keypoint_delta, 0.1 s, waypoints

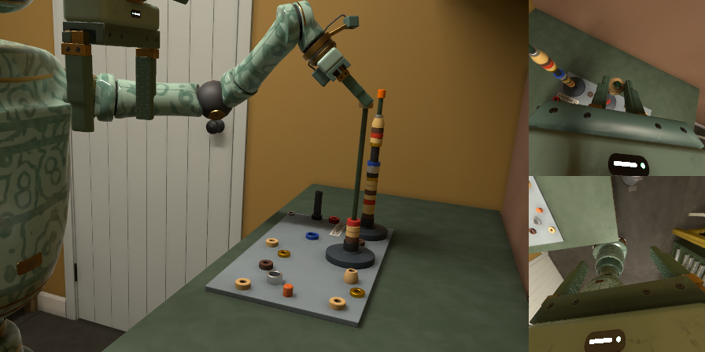R -160 68 533, 0 100 0, -28 0 -96, 110. L 209 67 985, 73 68 -8, -12 0 -99, 26. Base. Camera 428, 1 24 97, 100 -6 0

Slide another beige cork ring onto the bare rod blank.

R501500500 L501547500500499510498499490 B500500500
